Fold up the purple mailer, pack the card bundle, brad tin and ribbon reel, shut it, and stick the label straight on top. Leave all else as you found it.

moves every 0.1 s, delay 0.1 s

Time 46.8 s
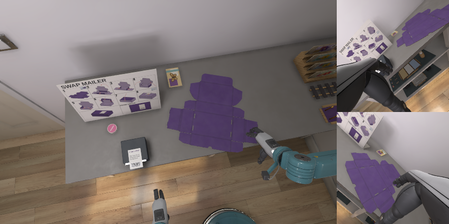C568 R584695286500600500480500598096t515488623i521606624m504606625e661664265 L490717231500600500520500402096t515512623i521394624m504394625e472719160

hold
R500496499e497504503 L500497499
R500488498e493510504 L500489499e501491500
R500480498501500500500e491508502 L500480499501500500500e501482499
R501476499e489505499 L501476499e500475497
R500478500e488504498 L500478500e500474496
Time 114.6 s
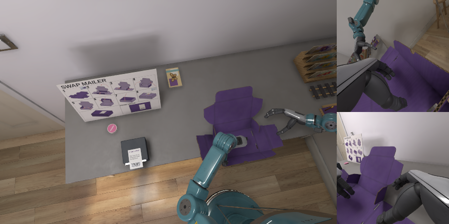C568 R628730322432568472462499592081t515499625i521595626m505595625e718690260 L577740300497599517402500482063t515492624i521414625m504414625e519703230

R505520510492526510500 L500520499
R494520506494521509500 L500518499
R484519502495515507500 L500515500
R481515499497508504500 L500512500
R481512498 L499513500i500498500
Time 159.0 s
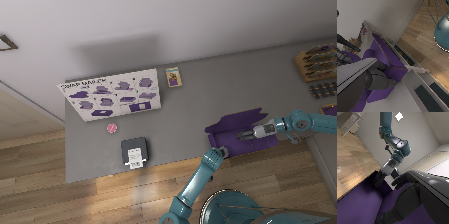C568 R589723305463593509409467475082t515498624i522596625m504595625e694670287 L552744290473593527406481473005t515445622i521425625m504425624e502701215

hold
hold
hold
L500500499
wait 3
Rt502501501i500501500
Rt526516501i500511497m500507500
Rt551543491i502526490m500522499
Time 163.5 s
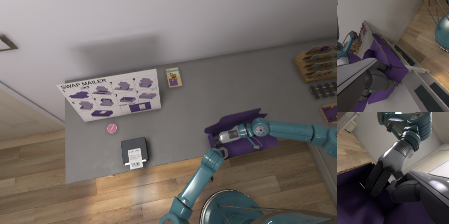C568 R556740304461592508410464475000t534570595i521543563m505540564e661684288 L552744290473592527406481473005t515447623i522428625m504427623e502701215

R504520500t499487515 Lt502492497i499510498m500501500
R505521501t499486516 L499500500t502492497i499508498
R505521501t499485518i500500499
Rt499483519 Lt502493497m500500499
R504521500t498482520i500500498 Lt502494498i500508499
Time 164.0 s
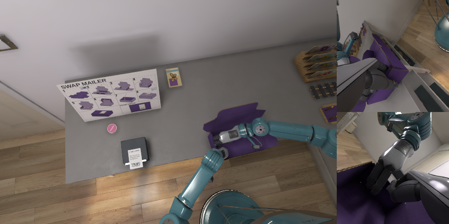C568 R557740304461592507410463475000t535571595i520544563m505540564e661685287 L552744290473592527406481473006t515448623i521428625m504427624e502701215

Rt498481520 Li500507499
Rt498480521 Lt502494498m500500501
Rt498478521i499499498 L499500501
Rt497477521i499499498
Rt497475521i499499498 Lt503494498m500499501
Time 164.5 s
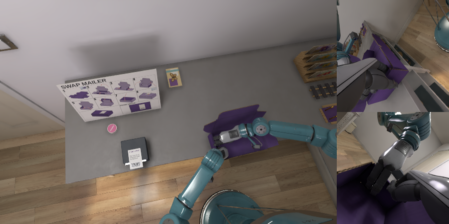C568 R557740304460592507410463475000t535572597i521546562m505540564e661685287 L552744290473592527406481473007t515449623i521427625m504426624e502701215

Rt497474521i499499498
R503518501t498472521 Lt503489496i499510498m500501500
R500510501t498471521i499500498 Lt504481491i499515496m500505499
R498502500503499497500i500500498 Lt504479490i499517495m500505498
R497496501t498473518i500498500
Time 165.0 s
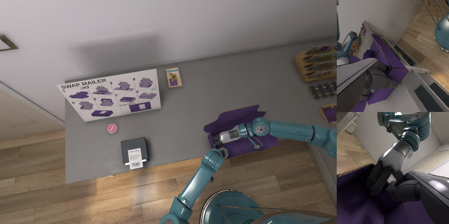C568 R557740304461592507410463475000t534570600i520546562m505540564e661684288 L552744290473592527406481473007t515448623i521428625m504426625e502701215

R502489503502499498500t497475514
R517479506t497480510i500497501e517478509
R527475506501500498500t499488504i501498501 Lt504481491
R525480502501500497500t502512492 L500500500
R524488496501501494500t503518488 L499501501500501501500
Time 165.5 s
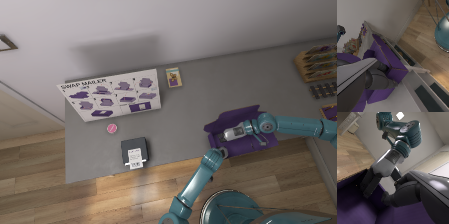C568 R562730305463593508410466473000t532543618i520543562m505540564e667675291 L552744290474593527406481473005t515447623i521428625m504427624e502701215

R530488492501501491500t502516489i500500501 L499501502500503501500
R538485490501501489500t501511491i500499501 L499500503500503500500
R541485490501502487500t500507494e523458502 L499500502500503500500
R537486491501502488500e520463499 L499501502500503500500
R528489493500501491500e517475497 L499501502
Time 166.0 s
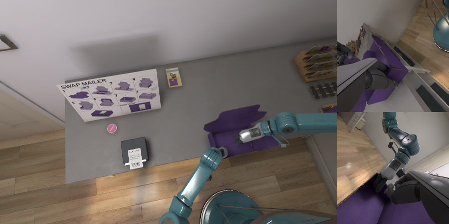C568 R580722301479597511405482475000t535563604i520542563m505540564e679657294 L552744291475592528405481477005t515447623i521428625m504427624e502700216

R518493495500501494500 L500500502500501500500
R508498498
R502500500
hold
hold
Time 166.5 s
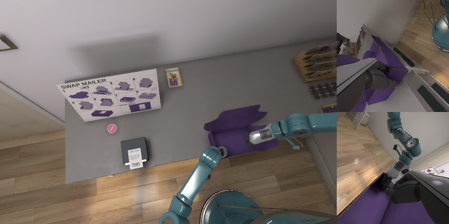C568 R589719299488599512403491476000t535565603i520542563m505540564e684650293 L551744292475593529404481479005t515447623i521428625m504427624e502700216

hold
hold
R499501499
hold
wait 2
R508502501 Lt503488495i500510498m500502500
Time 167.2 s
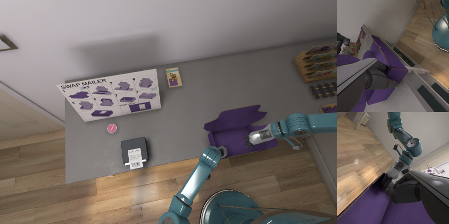C568 R588719299488599511403491476000t535565603i520542563m505540564e684650293 L552744292475593529404481479005t515447623i521428625m504427624e502700216

R518505502499501501500 Lt500498499i500502500m500501500
R532509503497503502500 Lt500501500i500499500m500499500
R543512504497505502500 L500499500t500501500i500499500m500498500
R551514504497505503500 Lt500501500i500498500m500497500
R553515504496505503500e547513475 L501497500t500502500i500498500m500497500
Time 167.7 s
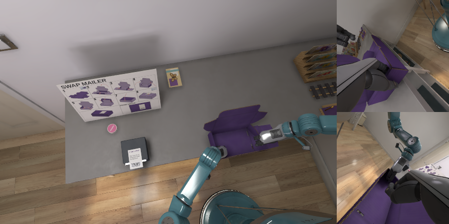C568 R604723300486599509402488482000t535565603i520542563m505540564e696654288 L551744292475593529404481479009t515450623i521426625m504425624e502700216

R554515505496505503500e544511472 L502492500t500513500i500492500m500493500
R553515505496505502500 L502485501t500526500i500487500m500487501
R553516505496505502500 L503473501t500530501i500484500m500483501
R553516505496505503500 L506463503499500499500t500531501i500483500m500482501
R552515505496505503500 L514466507498501496500i500490500m500489500
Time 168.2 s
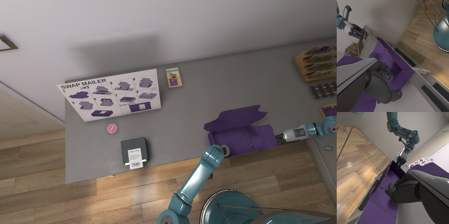C568 R633732302481598503402481492000t535565603i520542563m505540564e719660273 L553735292475593529404481479052t515476624i521409626m504408625e501698218

R548514505497505502500 L523475513498502492500t500512500i500497500m500496500
R536510503498504501500 L531489518498502489500i500503500m500501500
R523507502498502501500 L534503520497501488500i500504500m500503500
R511503501 L528519516497501490500i500504500m501504500
L517531510499501494500i500504500m500505500
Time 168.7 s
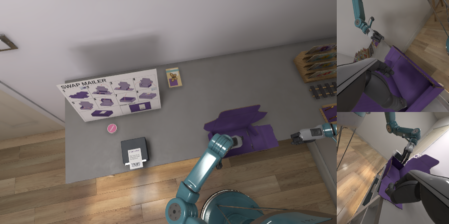C568 R651737303477597500403477500000t535565603i520542563m505540564e729662261 L566727299490596525402494482074t515492625i521405626m504402626e509696228

R500500500 L508537504500500497500i500504500m500505500
L502536500i500504500m500505500
L500532499i500504500m500504500
L500527500i500504500m500504500
L500519500m500504500
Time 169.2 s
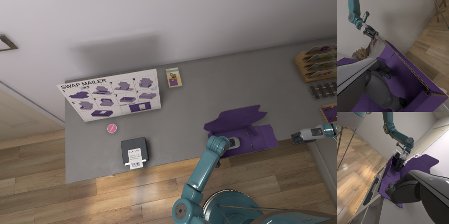C568 R652737303477597500403477500000t535565603i520542563m505540564e729662260 L571745301496597524402500482067t515493625i521411626m504410626e515703227

L499513500i500501500
Lm500501500
L497513500499500502500t501495500i500503500m500501500
Lt501490500i500505500m500503499
Lt501491500i500504500
Lt501493500i500503501m500501500
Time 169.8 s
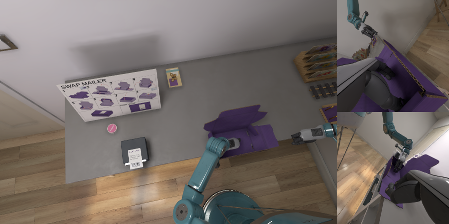C568 R652737303477597500403477500000t535565603i520542563m505540564e729662261 L572747301497597525401502483064t515493624i521415625m504414625e516704226

Lt501495500i500502500
R500500502 Lt501497500
R500501503 Lt501498500i500501500m500499500
Lt502500500
Li501500501
hold
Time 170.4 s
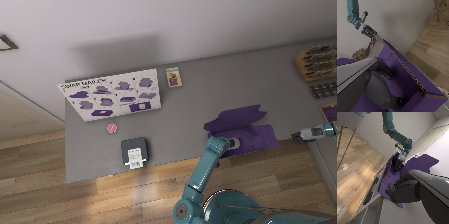C568 R652737303477597500403477500000t535565603i520542563m505540564e729662261 L572748301497597525401502483061t514491624i521415625m504414625e516704226

hold
Rt502502499i500501503m500500501 Lt501501500
Rt512509496i501503529m500497515
Rt521520489i504538555m500520551
Rt520529480i508591537m499576557
Rt511529475i505596503m499611521
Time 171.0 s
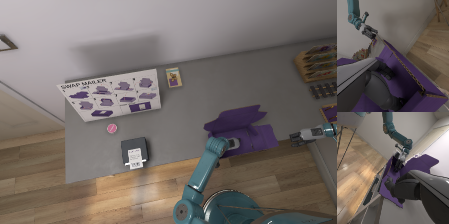C568 R652737303477597500403477500000t547573600i521546596m505538586e729662261 L572748301498597525401502483061t514491624i521415625m504414625e516704226

Rt502520480m499592486
Rt497511489m500544476
Rt495505497i500507493m500512488
Rt497503499m500504496
R498504507500501500500t498501501
